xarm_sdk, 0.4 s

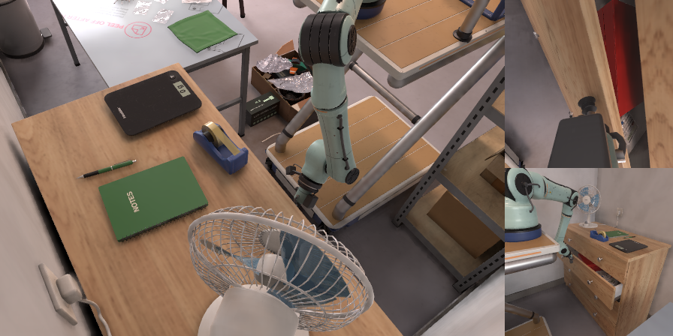R 680 277 110, 62 24 -75, 78 -5 62, 40. Camera 1136 644 1127, -36 -46 -81, -83 56 6
arm.set_servo_cartesian([680.4, 276.9, 110.3, 140.3, -12.8, 96.6])
arm.set_gripper_position(850)

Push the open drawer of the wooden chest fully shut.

arm.set_servo_cartesian([741.0, 277.1, 113.0, 134.5, -9.5, 96.0])
